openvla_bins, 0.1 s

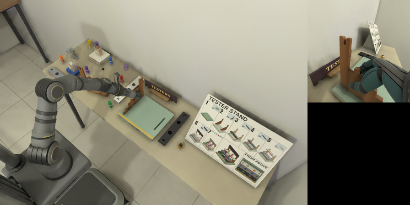R -100 -48 1335, 31 5 95, 85 42 -30, 19, tips 13 24 104, 18 56 105, 4 55 105. Base. Camera 1171, 0 -56 -83

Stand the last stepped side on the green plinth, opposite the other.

128 128 128 128 128 128 68 128 128 128 128 128 128 128 129 128 128 128 128
